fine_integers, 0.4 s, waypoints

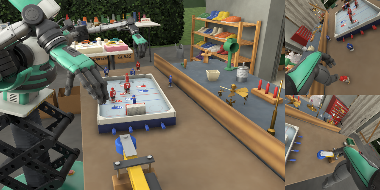R 457 -404 228, 0 0 -100, 97 -25 0, 96, tips 15 -12 123, 21 106 124, 4 106 125, -13 107 122, -28 104 102. L 493 515 108, 1 0 -100, -63 78 0, 28, tips 15 -25 124, 24 -69 126, 6 -68 125, -10 -41 66, -21 -39 60. Base. Camera 674 -965 468, -10 91 -39, 99 10 -3
45699,-40368,22765,-24809,-19198,31,9600,1496,-1203,12307,2111,10564,12424,395,10632,12533,-1254,10668,12163,-2814,10436,10223,49255,51491,10845,-10470,29492,-14,2845,1530,-2495,12444,2420,-6862,12572,574,-6818,12522,-984,-4059,6592,-2094,-3940,5958,0,0,0

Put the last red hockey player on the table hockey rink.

45727,-40392,22810,-24808,-19197,36,9600,1492,-1200,12307,2112,10562,12425,393,10631,12533,-1256,10666,12164,-2815,10434,10224,48057,53668,9647,-10432,29540,102,2875,1543,-2474,12442,2418,-6868,12571,572,-6760,12516,-986,-4059,6575,-2068,-3943,5969,-26,21,5
